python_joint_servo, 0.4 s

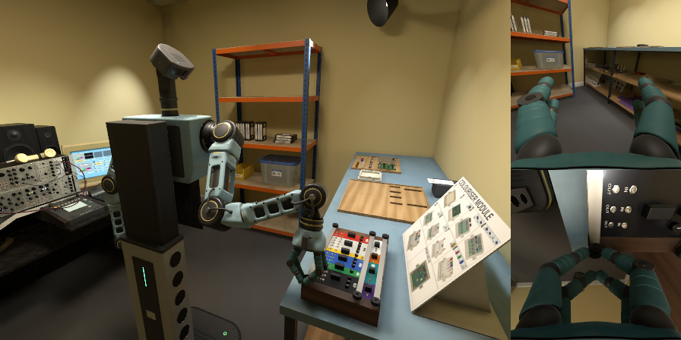R joints -38 6 97 108 25 -115 6, -124 -580 930, -26 0 -97, -4 -100 0, 14, tips 19 -16 131, 19 15 131, -19 6 128, -19 -7 128. L joints -9 34 -80 37 48 96 89, 205 260 733, 83 -54 10, -55 -84 4, 112, tips 19 66 131, 19 -66 131, -19 -66 131, -19 66 131. Torso joints 767. Base. Camera -698 -720 1401, 86 42 -28, 44 -90 -2
right.servo_j([-0.671, 0.106, 1.688, 1.882, 0.438, -2.003, 0.101])
right.gripper.move(0.014)
right.move_thumb(0.019, -0.016, 0.131)
right.move_index(0.019, 0.015, 0.131)
right.move_middle(-0.019, 0.006, 0.128)
right.move_ring(-0.019, -0.007, 0.128)
left.servo_j([-0.153, 0.598, -1.389, 0.654, 0.835, 1.677, 1.546])
left.gripper.move(0.112)
left.move_thumb(0.019, 0.066, 0.131)
left.move_index(0.019, -0.066, 0.131)
left.move_middle(-0.019, -0.066, 0.131)
left.move_ring(-0.019, 0.066, 0.131)
torso.move(0.767)
base.move(0.000, 0.000, 0.000)

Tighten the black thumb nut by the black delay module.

right.servo_j([-0.896, 0.200, 1.609, 1.685, 0.853, -2.050, 1.327])
right.gripper.move(0.000)
right.move_thumb(0.019, -0.007, 0.128)
right.move_index(0.019, 0.002, 0.126)
right.move_middle(-0.019, 0.003, 0.126)
right.move_ring(-0.019, -0.003, 0.126)
left.servo_j([-0.151, 0.587, -1.389, 0.634, 0.835, 1.683, 1.553])
torso.move(0.768)
base.move(0.000, 0.000, 0.001)
